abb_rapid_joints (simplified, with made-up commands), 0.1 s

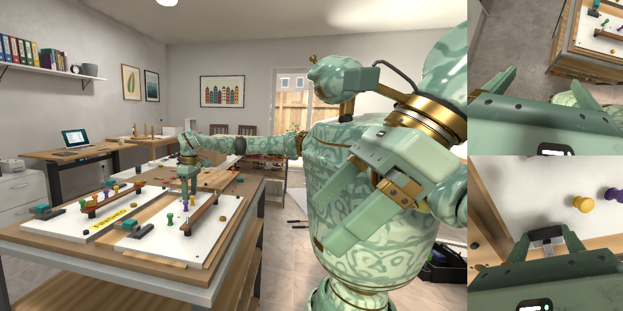R joints 91 42 -71 89 125 -126 -68, 573 -249 52, 0 0 -100, 39 92 0, 63. L joints 149 100 -88 134 146 -115 55, 370 372 254, 54 -22 -81, -38 -92 -1, 110. Torso joints 226. Base. Camera 520 610 376, -13 -97 -20, -99 13 2
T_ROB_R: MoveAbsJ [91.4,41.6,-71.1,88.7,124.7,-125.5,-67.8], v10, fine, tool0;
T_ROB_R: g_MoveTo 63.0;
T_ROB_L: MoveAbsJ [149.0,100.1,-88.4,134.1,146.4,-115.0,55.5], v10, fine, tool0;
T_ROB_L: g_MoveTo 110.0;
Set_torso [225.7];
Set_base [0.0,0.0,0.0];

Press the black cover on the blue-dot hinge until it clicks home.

T_ROB_R: MoveAbsJ [91.7,41.6,-71.2,88.6,125.2,-125.9,-67.7], v20, fine, tool0;
T_ROB_R: g_MoveTo 53.1;
T_ROB_L: MoveAbsJ [149.0,100.2,-88.4,134.1,146.3,-114.9,55.4], v10, fine, tool0;
Set_base [0.1,0.1,0.0];
